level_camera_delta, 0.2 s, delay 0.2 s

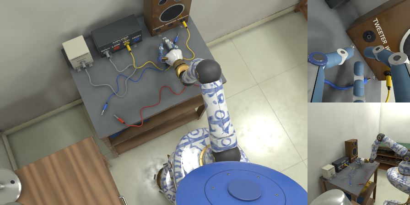R 61 1530 769, -41 28 87, 72 -48 50, 21, tips 0 -18 146, 16 9 146, -16 9 147. Base. Camera 1570, 0 96 29, 100 0 0

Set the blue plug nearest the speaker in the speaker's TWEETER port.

R502494501494516497506t500497500i503501500m497502500 B500500500
